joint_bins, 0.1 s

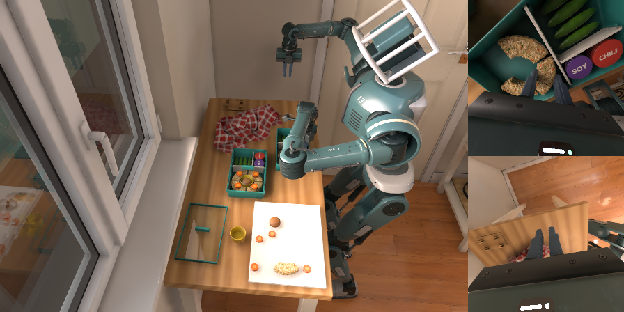R joints 121 84 -110 115 -82 100 -58, 359 -401 154, -1 -1 -100, -100 1 1, 13. L joints 82 14 -94 118 -99 89 -121, 298 -9 31, 1 0 -100, -72 -70 0, 32. Torso joints 416. Base. Camera 438 1136 1099, 9 -71 -70, -100 -10 -3

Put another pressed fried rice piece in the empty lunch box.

128 128 128 128 128 128 128 29 127 129 127 128 127 127 127 68 128 128 128 128
